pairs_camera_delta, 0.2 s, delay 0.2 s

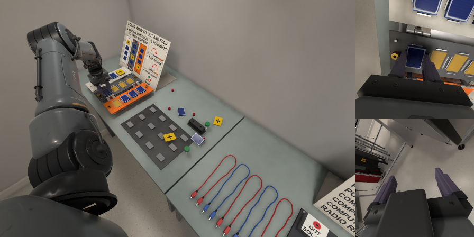R -465 713 92, -68 71 19, -13 -37 92, 94. L -423 -163 928, 0 63 78, 73 -54 43, 39. Base. Head 72 52. Camera 1463, 0 -62 -78

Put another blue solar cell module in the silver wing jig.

R: position x=+0 y=+0 z=+0 | L: position x=+0 y=+4 z=+6 rotation rx=+0.3 ry=-0.2 rz=+0.3 grip=-9 | base forward=+0 left=+0 turn_left=+0.0
